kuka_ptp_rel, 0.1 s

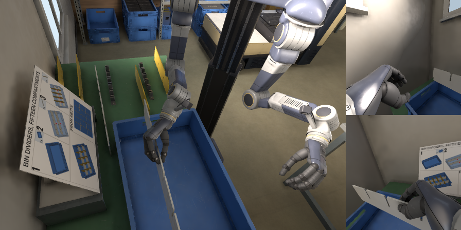R joints -25 13 -4 92 -32 -47 91, 581 -6 266, 55 53 -65, 77 -63 14, 0, tips 15 37 124, 21 53 125, 4 51 125, -13 47 121, -28 49 109. L joints 24 6 27 112 54 -71 -13, 468 366 343, 59 -41 -69, -79 -44 -41, 25, tips 15 -27 124, 21 -67 125, 4 -67 125, -12 -67 122, -28 -70 109. Torso joints 756. Base. Camera 900 138 905, -61 -23 -76, -47 88 11

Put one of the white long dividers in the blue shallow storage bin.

R: GRIP(0.0)
L: GRIP(24.5)
